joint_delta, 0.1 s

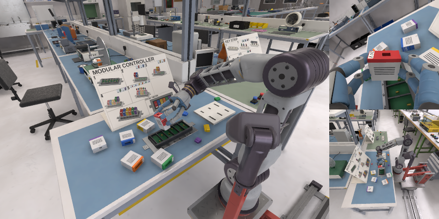R joints 6 -9 128 64 88 -4, 606 193 109, -9 91 -40, 90 -10 -42, 51, tips 18 -33 146, 18 34 146, -18 34 146, -18 -33 146. Torso joints 111. Base. Camera 137 493 520, 69 -46 -55, -57 -82 -4

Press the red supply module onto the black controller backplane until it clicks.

R487500557576469282485t500525492i500463487m500463487r500536487 B500500500
